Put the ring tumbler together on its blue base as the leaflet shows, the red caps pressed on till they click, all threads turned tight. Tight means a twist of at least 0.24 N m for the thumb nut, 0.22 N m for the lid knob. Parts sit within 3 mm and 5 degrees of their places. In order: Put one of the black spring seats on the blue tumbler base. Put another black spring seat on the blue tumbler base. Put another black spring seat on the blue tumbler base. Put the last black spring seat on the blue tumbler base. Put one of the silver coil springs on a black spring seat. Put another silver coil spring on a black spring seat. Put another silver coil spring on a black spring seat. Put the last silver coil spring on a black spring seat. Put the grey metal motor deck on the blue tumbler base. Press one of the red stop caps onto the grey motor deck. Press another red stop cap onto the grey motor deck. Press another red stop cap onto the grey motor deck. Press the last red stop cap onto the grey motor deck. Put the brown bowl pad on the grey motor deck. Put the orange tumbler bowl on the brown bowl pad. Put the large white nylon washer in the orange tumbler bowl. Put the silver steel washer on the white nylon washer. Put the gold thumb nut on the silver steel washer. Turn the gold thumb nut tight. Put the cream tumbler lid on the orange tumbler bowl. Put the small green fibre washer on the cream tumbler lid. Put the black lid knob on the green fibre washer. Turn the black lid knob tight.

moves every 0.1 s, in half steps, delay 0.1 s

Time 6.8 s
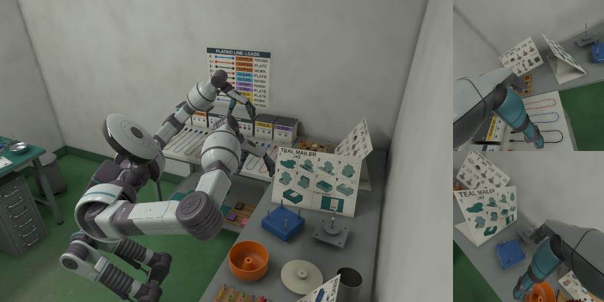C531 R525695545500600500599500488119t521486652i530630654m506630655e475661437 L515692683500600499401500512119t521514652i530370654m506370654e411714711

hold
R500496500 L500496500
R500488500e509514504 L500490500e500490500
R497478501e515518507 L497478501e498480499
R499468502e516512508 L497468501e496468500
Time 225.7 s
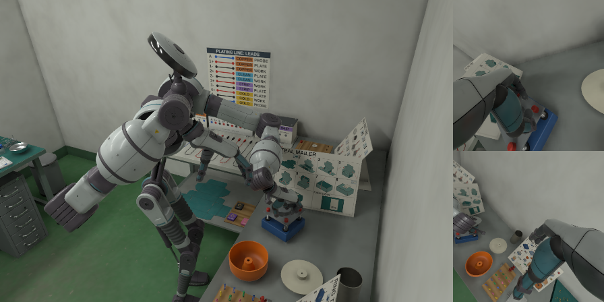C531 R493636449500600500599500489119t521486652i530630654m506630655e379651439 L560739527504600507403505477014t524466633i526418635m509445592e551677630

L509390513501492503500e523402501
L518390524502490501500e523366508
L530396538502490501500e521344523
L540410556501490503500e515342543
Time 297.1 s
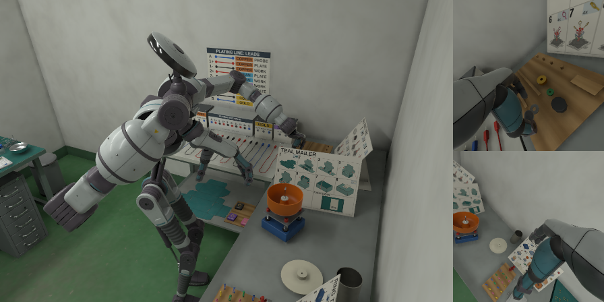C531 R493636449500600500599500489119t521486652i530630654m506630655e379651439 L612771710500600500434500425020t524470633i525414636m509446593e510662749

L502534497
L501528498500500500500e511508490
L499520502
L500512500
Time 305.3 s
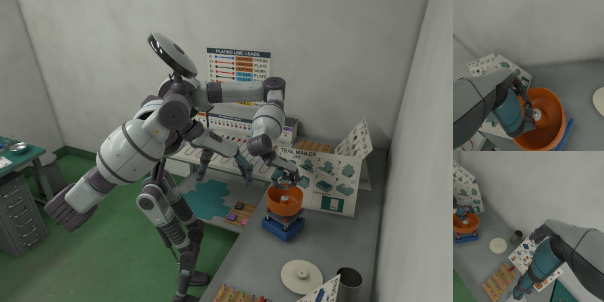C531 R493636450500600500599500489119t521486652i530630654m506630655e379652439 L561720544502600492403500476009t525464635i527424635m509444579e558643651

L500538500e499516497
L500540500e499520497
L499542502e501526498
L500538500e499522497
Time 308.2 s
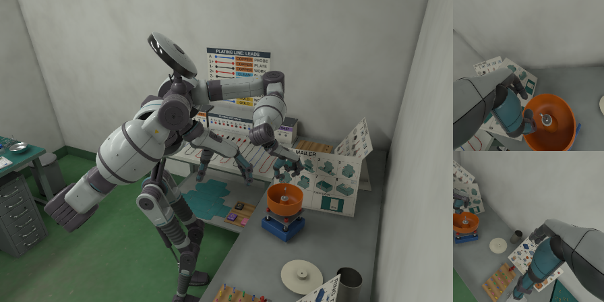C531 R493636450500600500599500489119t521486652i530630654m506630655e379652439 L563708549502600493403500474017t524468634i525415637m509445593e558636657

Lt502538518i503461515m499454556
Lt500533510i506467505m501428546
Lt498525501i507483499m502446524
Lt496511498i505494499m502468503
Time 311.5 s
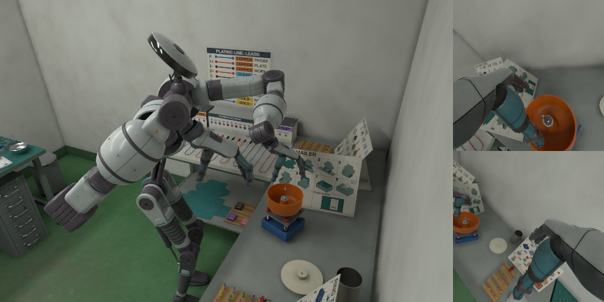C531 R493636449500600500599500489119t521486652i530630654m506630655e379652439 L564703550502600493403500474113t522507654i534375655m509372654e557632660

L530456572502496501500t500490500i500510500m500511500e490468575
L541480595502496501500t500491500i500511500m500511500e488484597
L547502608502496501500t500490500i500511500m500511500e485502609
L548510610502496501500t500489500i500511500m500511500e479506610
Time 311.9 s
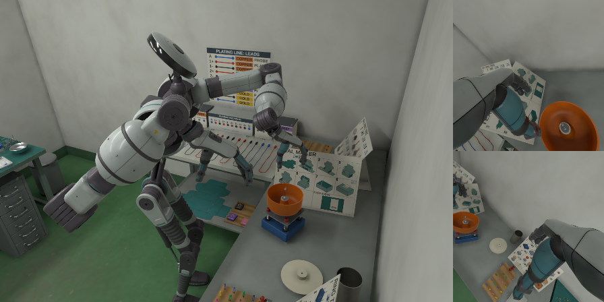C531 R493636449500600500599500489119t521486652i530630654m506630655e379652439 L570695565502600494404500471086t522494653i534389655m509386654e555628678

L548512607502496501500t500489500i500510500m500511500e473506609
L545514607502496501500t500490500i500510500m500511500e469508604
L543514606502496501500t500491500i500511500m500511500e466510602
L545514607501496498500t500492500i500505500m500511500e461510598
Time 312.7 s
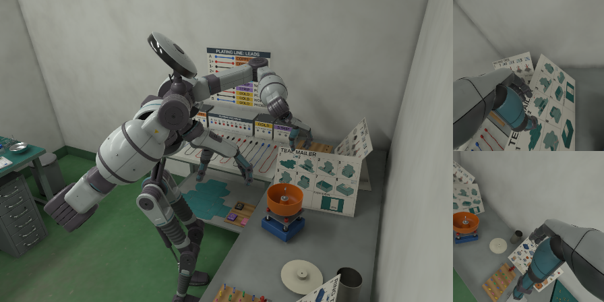C531 R493636450500600500599500489119t521486652i530630654m506630655e379652439 L589701610501600496406499466049t522477654i534408655m509408654e539632718

L545512607501496498500t500498500i500501500m500501500e449512576
L545514607503496499500e450512567
L548512607502496501500e450510563
L548512607500496500500e448510559
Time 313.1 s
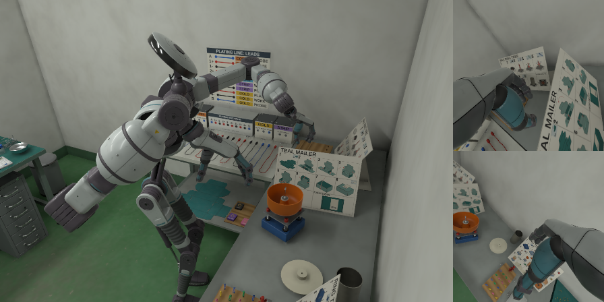C531 R493636450500600500599500489119t521486652i530630654m506630655e379651439 L599703632501600497407500464043t522474653i534410655m509410654e529634733

L547516608500494500500e450514556
L547510608501496498500e451510550
L545516607503496499500e459512542
L548514607501496498500e458512540
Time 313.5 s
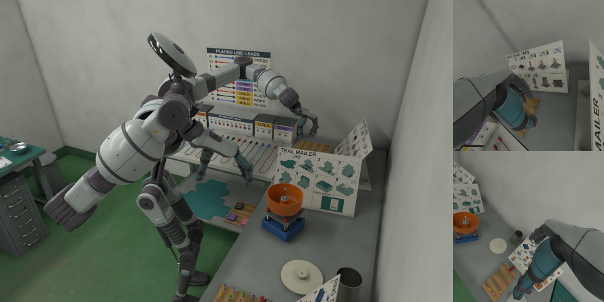C531 R493636449500600500599500489119t521486652i530630654m506630655e379652439 L608707654500600497408499461044t522474653i534410655m509409654e519637743

L548510607501496498500e462510533
L547514608500496500500e464508529
L545518607502496501500e469510525
L546520606503496499500e470512524
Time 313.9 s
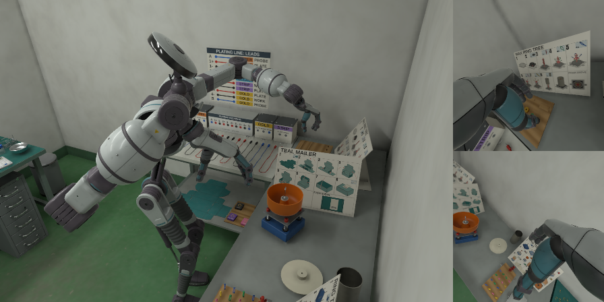C531 R493636449500600500599500489119t521486652i530630654m506630655e379652439 L618709676500600498409499458044t522474653i534410655m509409654e512639749

L544532602501496498500e476514518
L543548596501496498500e485518512
L538564589501496498500e494522506
L533578578501496498500e499526502
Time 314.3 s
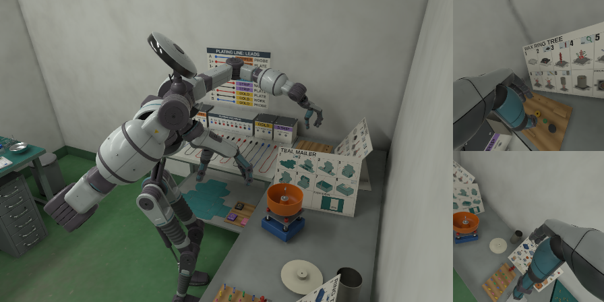C531 R493636449500600500599500489119t521486652i530630654m506630655e379652439 L627717697500600499410499456044t522474653i534410655m509409654e508642752

L528594561501496498500e508530495
L521606545503496499500e514534490
L512614526503496499500e520538484
L507610514501496498500e521538482
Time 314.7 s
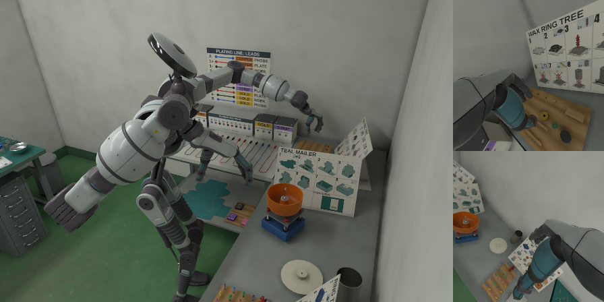C531 R493636450500600500599500489119t521486652i530630654m506630655e379652439 L632736709499600500411499454044t522474653i534410655m509409654e511649750

L502604504e518536483
L500592500501498498500e518536483
L499566497e513526487
L499552497
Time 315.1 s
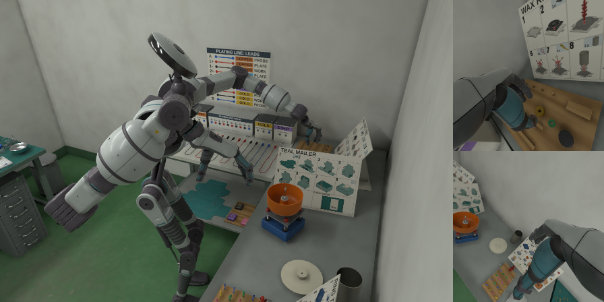C531 R493636450500600500599500489119t521486652i530630654m506630655e379652439 L633756711500600500412500452044t522474653i534410655m509409654e515655747

L498530499
hold
hold
hold
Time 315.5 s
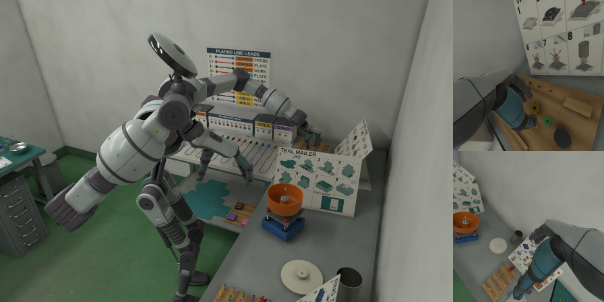C531 R493636449500600500599500489119t521486652i530630654m506630655e379652439 L632761711500600500412500452044t522474653i534410655m509409654e515657746

hold
L507512504
L512522508
L513530506
L509532504
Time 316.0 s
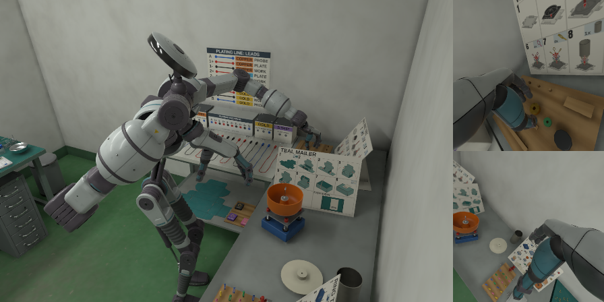C531 R493636449500600500599500489119t521486652i530630654m506630655e379652439 L634764711500600500412500452044t522474653i534410655m509409654e517659744

L505534503498500499500
L500534500
L500524500
L500518500e507502493
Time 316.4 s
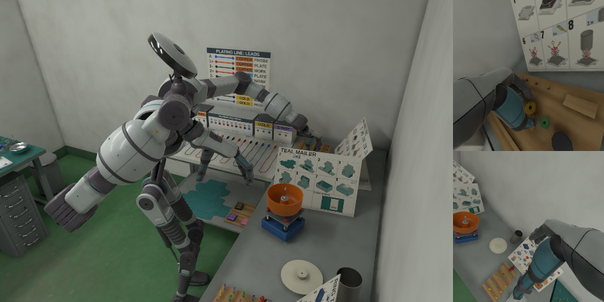C531 R493636449500600500599500489119t521486652i530630654m506630655e379652439 L635770712500600500412500452044t522474653i534410655m509409654e518662743

hold
hold
hold
hold
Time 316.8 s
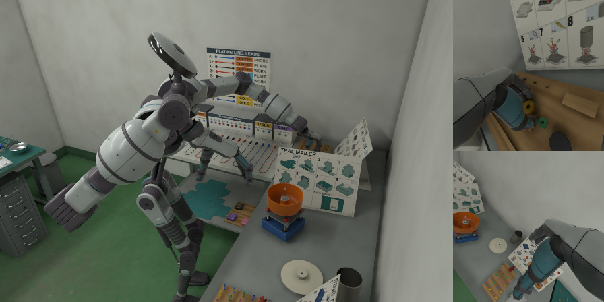C531 R493636449500600500599500489119t521486652i530630654m506630655e379652439 L635772712500600499412500452044t522474653i534410655m509409654e519662742

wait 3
L499502502t499501500
hold
hold
Lt499496500i500505500m500503500
Lt500495500i500506500m500505500
Lt500494500i500506500
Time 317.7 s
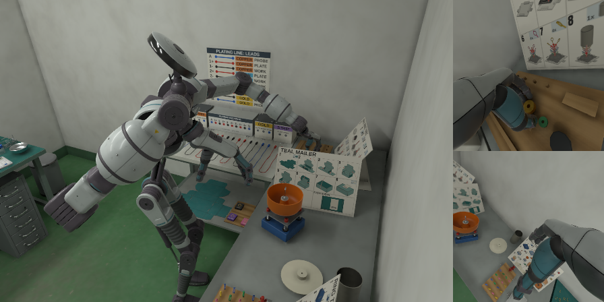C531 R493636449500600500599500489119t521486652i530630654m506630655e379652439 L634772712500600499412500452042t521474654i534412655m509411654e518662742

Lt500494500i500506500m500505500
Lt500495500i500506500m500505500
Lt500494500i500506500m500505500
Lt500494499i500501499m500505500
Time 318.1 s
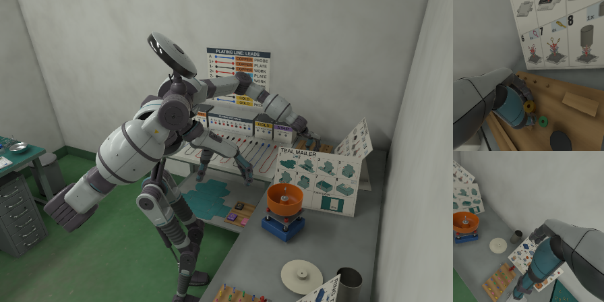C531 R493636449500600500599500489119t521486652i530630654m506630655e379652439 L634772712500600499412500452029t522468654i534420655m509418654e518662742

Lt500494499m500505500
Lt500499499m500505500
Lt500496499i500504500m500501499
Lt501489497i499507499m500504498
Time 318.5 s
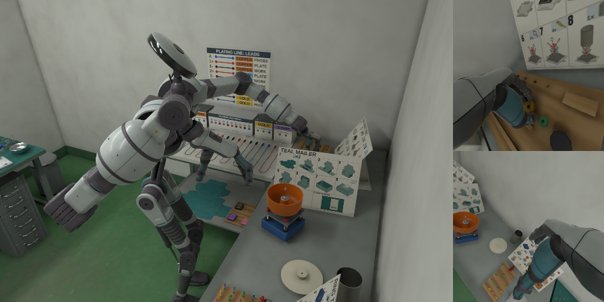C531 R493636449500600500599500489119t521486652i530630654m506630655e379652439 L634772712500600499412500452027t522468653i534420654m509421655e518662742

Lt501481495i499509498m500506497
L500492500t501480495m500507497
L500474500t501482496i499508498
L501450498t502483496m499508497
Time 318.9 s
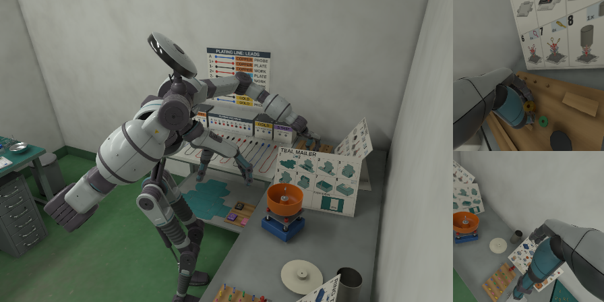C531 R493636449500600500599500489119t521486652i530630654m506630655e379652439 L634770712500600500412500452023t521464653i534421654m509421654e518661743

L501430498
L499412497500498500500i498509497e486462517
L498398496500492500500e488456516
L496390488500486500500e490456512
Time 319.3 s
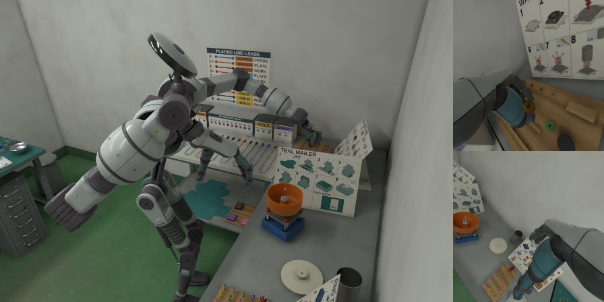C531 R493636450500600500599500489119t521486652i530630654m506630655e379652439 L634754712501600500413501450023t521464653i534421654m508421654e515654747

L491388480499482502500e492460509
L486392467501480503500e498464503
L479396451501480503500e508466495
L473408435501480503500e514468490
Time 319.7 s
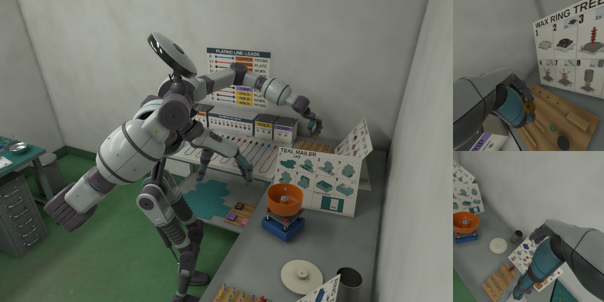C531 R493636450500600500599500489119t521486652i530630654m506630655e379652439 L631732706501600499421500439023t521464653i534421654m508421654e513647748

L467420422501480503500e520470484
L462436411502480501500e527476477
L458450402502480501500e534480469
L456462398501480503500e542482460
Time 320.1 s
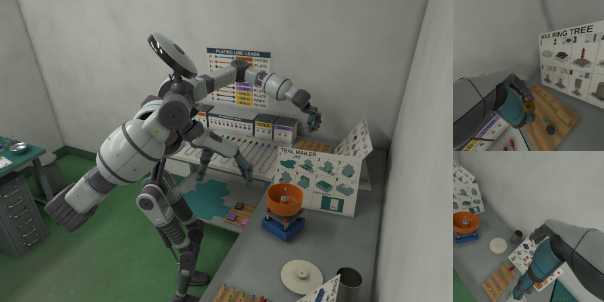C531 R493636449500600500599500489119t521486652i530630654m506630655e379652439 L625719691501600500429501430023t521464653i534421654m508421654e516643746

L454470394501480503500e545486455
L455476393501480503500e549490450
L453478392499480502500e552490445
L453482392501480503500e553490439
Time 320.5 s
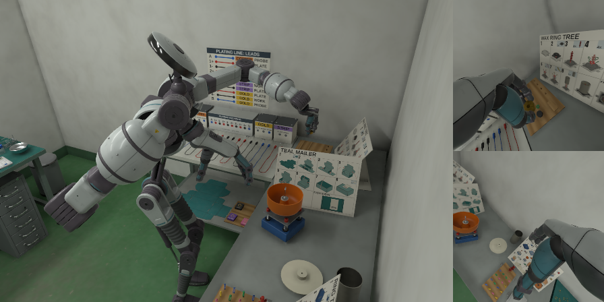C531 R493636449500600500599500489119t521486652i530630654m506630655e379652439 L615712667501600499441500419023t521464653i534421654m508421654e527639735

L452480393501482503500e554492435
L455476393501482503500e553490429
L452482393501480503500e555478419
L454476390499480502500e552446412
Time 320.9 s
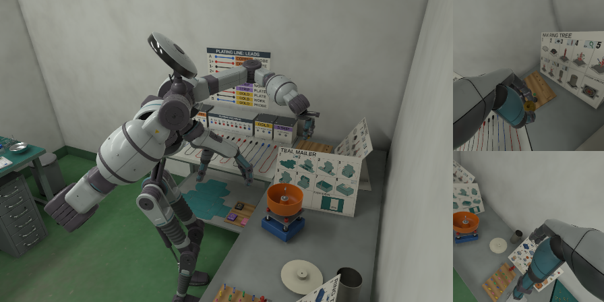C531 R493636450500600500599500489119t521486652i530630654m506630655e379651439 L605708646501600499452500412023t521464653i534421654m508421654e537637722

L453478392499480502500e548416400
L452480390501480503500e542404389
L453474392502480501500e535398380
L452478393501480503500e525400376
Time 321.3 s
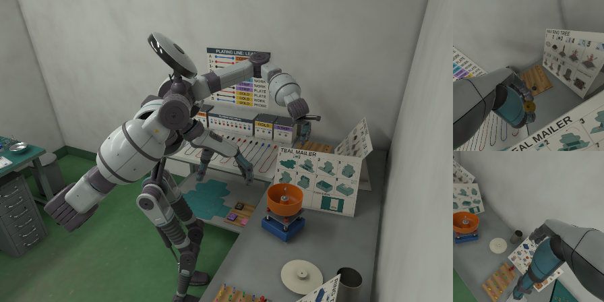C531 R493636450500600500599500489119t521486652i530630654m506630655e379651439 L597704627501600499463500407023t521464653i534421654m508421654e544624707

L454478394501480503500e518416379
L454476394499480502500e514434378
L452478393499480502500e508442377
L452478393499480502500e496432376
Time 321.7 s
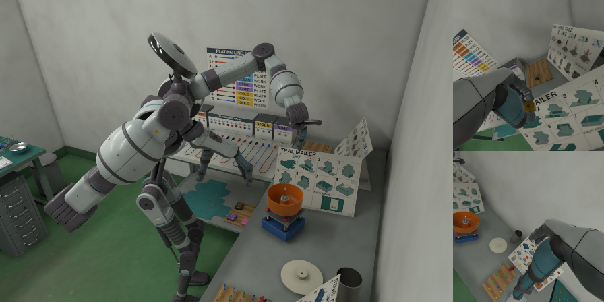C531 R493636449500600500599500489119t521486652i530630654m506630655e379652439 L586699603501600499478499402023t521464653i534421654m508421654e549604677

L454476394501480503500e495450378
L452478393501480503500e500480393
L453476392500480500500e502498401
L454480394500480500500t503484496i498510497e486476389
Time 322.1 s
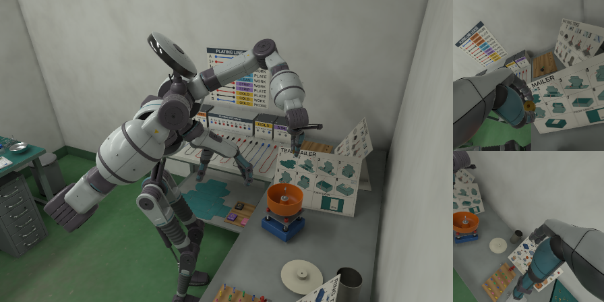C531 R493636449500600500599500489119t521486652i530630654m506630655e379651439 L576694581501600500492500400023t521464653i534421654m508421654e548597654

L454480397499480502500e453428365
L454478394499480502500e427402346
L450486392500482500500e417422344
L453504396500482500500e420452351
